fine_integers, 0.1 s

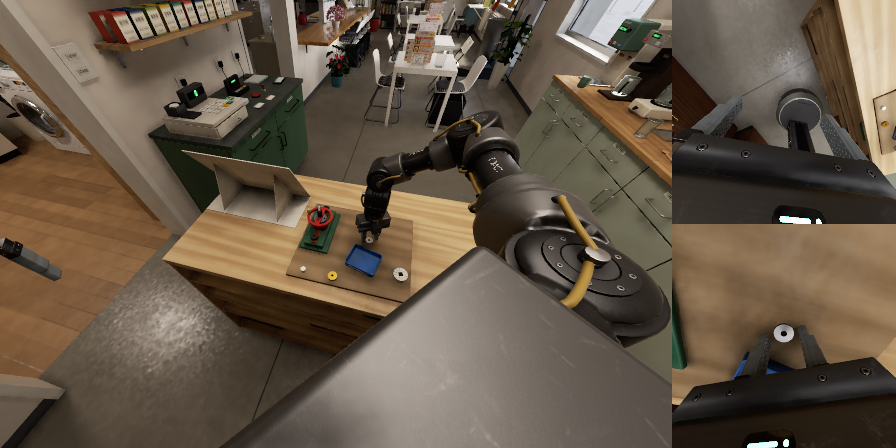R 462 -439 33, 0 0 -100, -36 -93 0, 40. L 549 315 360, 0 0 -100, 0 -100 0, 110. Head -35 49. Camera 114 -44 710, 54 -37 -76, -57 -82 0
46217,-43856,3268,-30872,5797,75,3976,54878,31523,36010,-31415,2,9,11000,-6029,8632

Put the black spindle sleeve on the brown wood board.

47311,-42992,6704,-30955,5392,0,3976,54865,31538,36016,-31419,-4,5,11000,-6022,8629
